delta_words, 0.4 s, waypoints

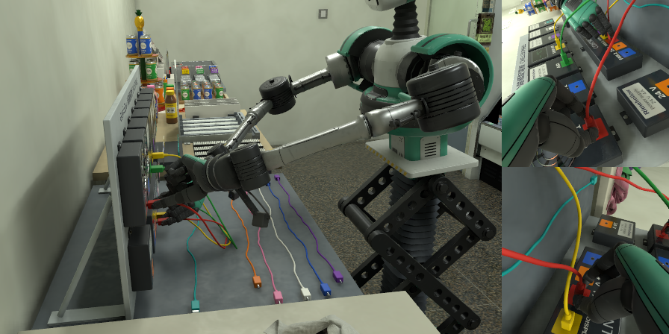R -216 499 1074, -84 51 -18, 22 2 -98, 2, tips 16 35 124, 16 59 126, 6 45 63, -10 43 56, -22 42 51. L -178 352 838, -91 42 -5, 3 -4 -100, 2, tips 17 -35 124, 16 -59 126, 7 -45 63, -10 -43 56, -22 -42 51. Base. Camera 1336, 0 32 95, 100 1 0

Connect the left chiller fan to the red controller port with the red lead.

R left 13 down 6 away 1 tipaway 0 close 2t504535482i506466481m500500500r500500500l501500500 L left 4 down 1 near 1 tipnear 1 close 2t502467484i507535481m500500500r500500500l500500500 B500500500
